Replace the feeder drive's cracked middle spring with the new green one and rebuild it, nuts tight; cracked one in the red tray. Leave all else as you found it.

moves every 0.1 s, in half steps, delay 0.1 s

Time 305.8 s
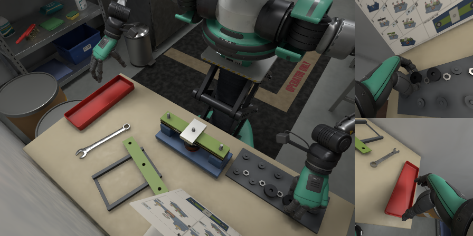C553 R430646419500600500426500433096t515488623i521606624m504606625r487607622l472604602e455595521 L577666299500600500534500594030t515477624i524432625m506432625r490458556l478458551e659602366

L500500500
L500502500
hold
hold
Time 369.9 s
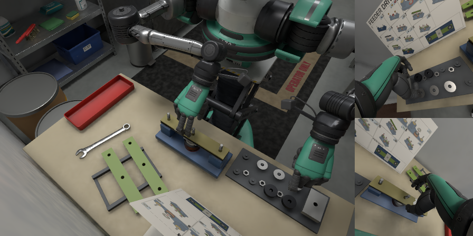C553 R508640347499600501439500421054t514512624i524582625m506582626r490540566l479539560e456600420 L575647310500600500544500590024t517480606i516426607m506457574r490460566l479461560e662601371

hold
hold
hold
R499516503
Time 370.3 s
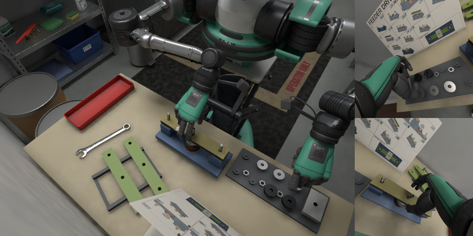C553 R508643347500600500439500421054t514512624i524582625m506582626r490540566l479539560e456601420 L575646311500600500544500590024t517480606i516426607m506457574r490460566l479461560e662601371

R499532503
R499536503
R501530502
R500516500
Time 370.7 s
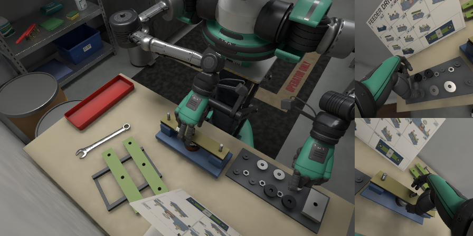C553 R508649348500600500439500421054t514512624i524582625m506582626r490540566l479539560e456603420 L575646311500600500544500590024t517480606i516426607m506457574r490460566l479461560e662601371

hold
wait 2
Rt501505500i500495500m500495500
hold
R501500502i500495500m500495500
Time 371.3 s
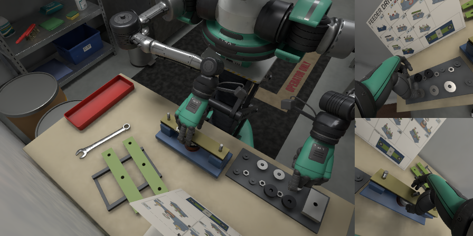C553 R508650348500600500439500421050t515514624i524579625m506579626r490540566l479539560e456604420 L575646311500600500544500590024t517480606i516426607m506457574r490460566l479461560e662601371

Rt500504500i500495500m501495500
Rt500504500i500495500m501495500
Rt500504500i500495500m500495500
Rt500504500i500495500m500497500
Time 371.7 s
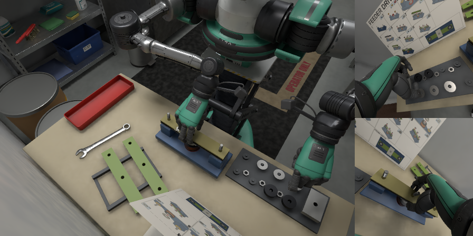C553 R508650348499600500439500421040t515519624i524574625m507574626r490540566l479539560e456604420 L575646311500600500544500590024t517480606i516426607m506457574r490460566l479461560e662601371

Rt500504500i500501500m500500499
Rt500505499i499498500m500496499
Rt501511498i499495499m500493498r500500497l501500498
Rt501516496i499490498m499490497
Rr500500497l501500497
Rt501517496i499490498m499490497r500500497l501500497
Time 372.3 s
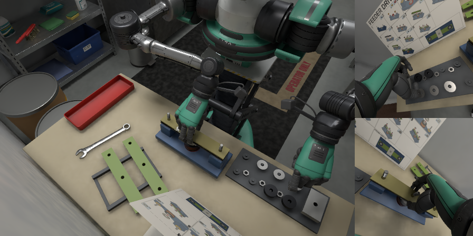C553 R508650348499600500439500421035t515522624i524572625m506572625r490540563l479539557e456604420 L575646311500600500544500590024t517480606i516426607m506457574r490460566l479461560e662601371

Rr500500497
Rr500500497l500500498
Rr500500497l500500498
hold
Rr500501497l500501498
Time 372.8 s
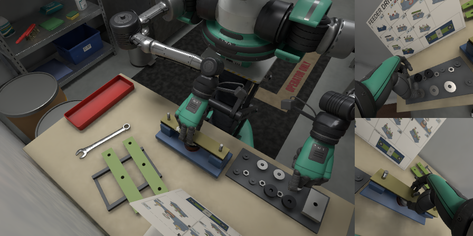C553 R508650348499600500439500421035t515522624i524572625m506572625r490540559l479539553e456604420 L575646311500600500544500590024t517480606i516426607m506457574r490460566l479461560e662601371

hold
hold
Rr500501499l500501499
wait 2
R501496502r499501499l500501499
R501490502
R501486502
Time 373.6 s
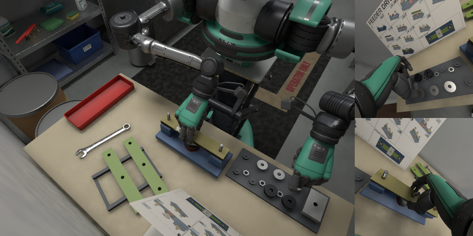C553 R508650348499600500439500421035t515522624i524572625m506572625r490542556l478541551e456603420 L575646311500600500544500590024t517480606i516426607m506457574r490460566l479461560e662601371

R501486502r500502499
R501486502
R501486502
R501486502
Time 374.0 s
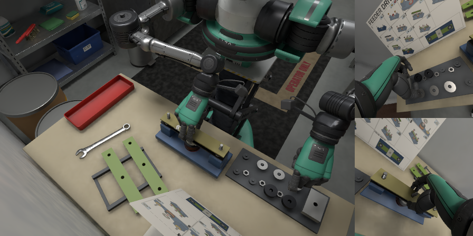C553 R508648348500600500439500421035t515522624i524572625m506572625r490543556l478542551e456602420 L575646311500600500544500590024t517480606i516426607m506457574r490460566l479461560e662601371

R500486500
R500486500
R501486502
R501486502
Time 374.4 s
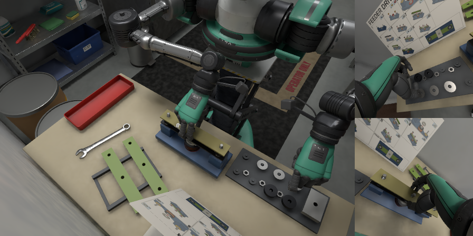C553 R508645348500600500439500421035t515522624i524572625m506572625r490543556l478542551e456601420 L575646311500600500544500590024t517480606i516426607m506457574r490460566l479461560e662601371

R501486502
R501486502
R501486502
R500486500
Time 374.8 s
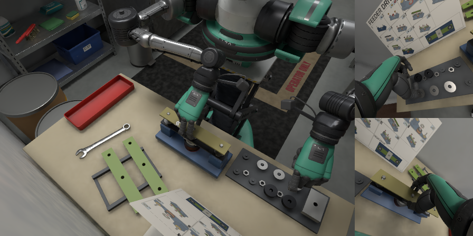C553 R508642348500600500439500421035t515522624i524572625m506572625r490543556l478542551e456600420 L575646311500600500544500590024t517480606i516426607m506457574r490460566l479461560e662601371

R500486500
R501488502
R501488502
R500488500
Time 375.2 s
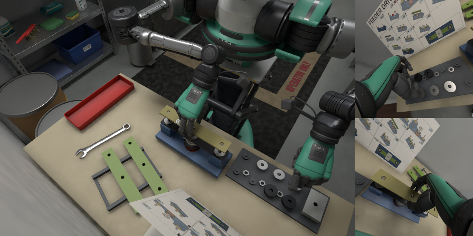C553 R508640348500600500439500421035t515522624i524572625m506572625r490543556l478542551e456599420 L575646311500600500544500590024t517480606i516426607m506457574r490460566l479461560e662601371

R500486500
R500488500
hold
hold
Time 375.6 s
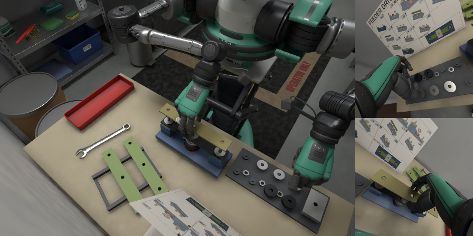C553 R508638348500600500439500421035t515522624i524572625m506572625r490543556l478542551e456598420 L575646311500600500544500590024t517480606i516426607m506457574r490460566l479461560e662601371

hold
R479496512500510500500
R459494526497520499500
R440490537497530499500e469482537
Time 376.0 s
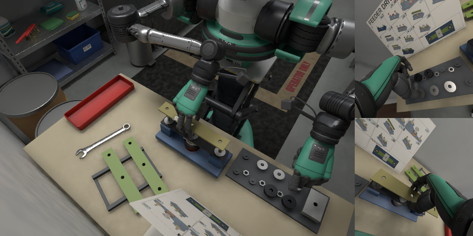C553 R504637350500600499434499425035t515522624i524572625m506572625r490543556l478542551e454597422 L575647310500600500544500590024t517480606i516426607m506457574r490460566l479461560e662601371

R430490544500534500500t500517496m500491498e469466541
R425490547500538500500e469448548
R425494547500538500500e471450551
R424496545498538501500e476454551
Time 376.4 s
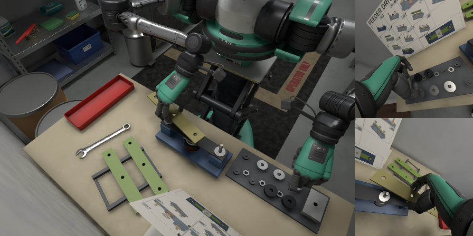C553 R489635360500600498417499445035t514522624i524572625m506572626r490543556l478542551e447589432 L575646311500600500544500590024t517480606i516426607m506457574r490460566l479461560e662601371

R425504547498538501500e477468551
R425510547500540500500e479474550
R425512547500540500500e483478548
R425514547498538501500e483490548
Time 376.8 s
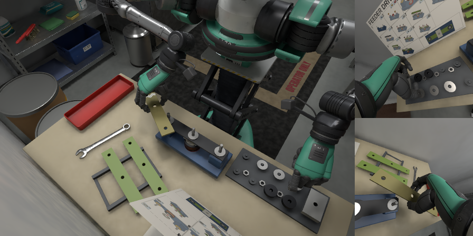C553 R473637369500600497405499470035t514522624i524572625m506572626r490543556l478542551e442583443 L575646311500600500544500590024t517480606i516426607m506457574r490460566l479461560e662601371

R425514547498538501500
R425516547500538500500e483504548
R424514545500538500500e488492545
R426514544498538501500e490496545
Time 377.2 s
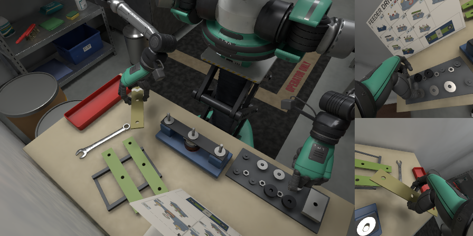C553 R457641379499600495400499497035t514522624i524572625m506572626r490543556l478542551e439583454 L574646311500600500544500590024t517480606i516426607m506457574r490460566l479461560e662601371

R427514546498538501500
R425514547498538501500t502517496m500490497
R425516547500538500500
R426516544498538501500
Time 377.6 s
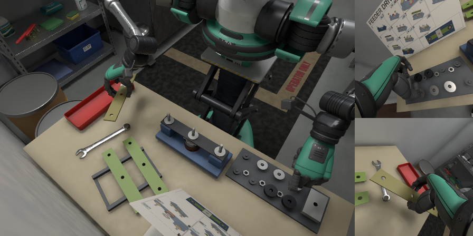C553 R442644389497600495403499525035t514522624i524572625m506572626r490543556l478542551e437585463 L575646311500600500544500590024t517480606i516426607m506457574r490460566l479461560e662601371

R426514544498538501500
R425514547498538501500
R427516546498538501500
R431522541498536501500
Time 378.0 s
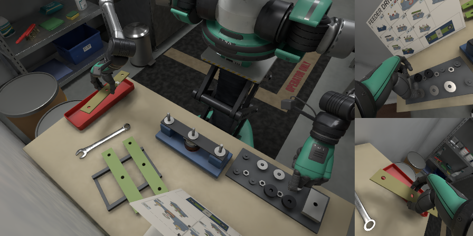C553 R426647398496600494414499551035t514522624i524572625m507572626r490543556l478542551e436589471 L575646311500600500544500590024t517480606i516426607m506457574r490460566l479461560e662601371

R441528535498530501500
R464538522500518500500
R486542509500508500500e499506498
R499530503
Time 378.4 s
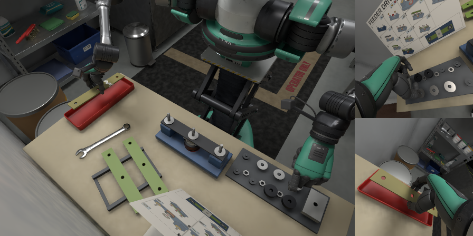C553 R417655404495600494422500563035t514522624i524572625m507572626r490543556l478542551e435592473 L574646311500600500544500590024t517480606i516426607m506457574r490460566l479461560e662601371

hold
Rt503517496
hold
hold
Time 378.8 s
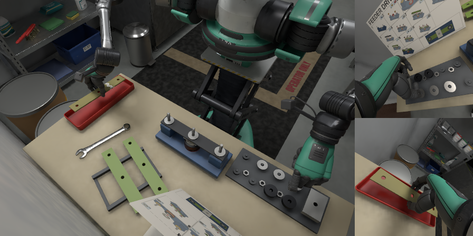C553 R417657404495600494422500563035t516522624i524572625m507572626r490543556l478542551e435592473 L575646311500600500544500590024t517480606i516426607m506457574r490460566l479461560e662601371

R504520500500502500500
R508540503500504500500
R505548502
R503540501
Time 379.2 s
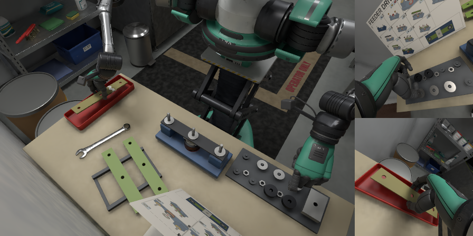C553 R418663404495600494423500564035t516522624i524572625m507571626r490543556l478542551e435594472 L575646311500600500544500590024t517480606i516426607m506457574r490460566l479461560e662601371

R502522499
hold
R500498500t500517496
hold
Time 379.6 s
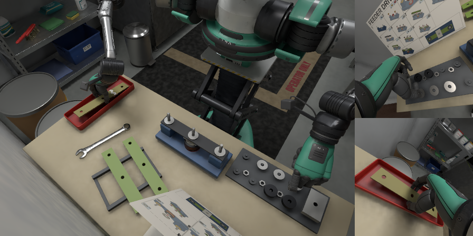C553 R418666404495600494423500564035t516522624i524572625m507571626r490543556l478542551e435595471 L575646311500600500544500590024t517480606i516426607m506457574r490460566l479461560e662601371

hold
R501502502
R501504502
R500506500
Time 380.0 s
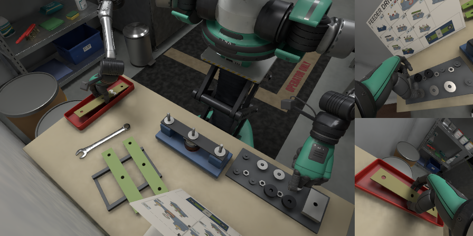C553 R418667404495600494423500564035t515522624i524571625m507571626r490543556l478542551e435595471 L575646311500600500544500590024t517480606i516426607m506457574r490460566l479461560e662601371

R500504500
R500504500
hold
R500504500
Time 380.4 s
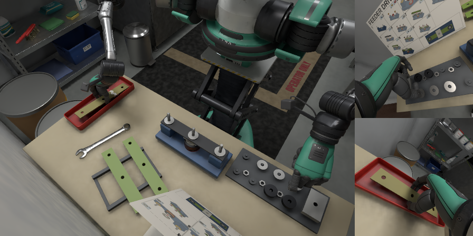C553 R418668404495600494423500564035t515522624i524571625m507571626r490543556l478542551e435595471 L575646311500600500544500590024t517480606i516426607m506457574r490460566l479461560e662601371

hold
R500504500
R500502500
R501504502
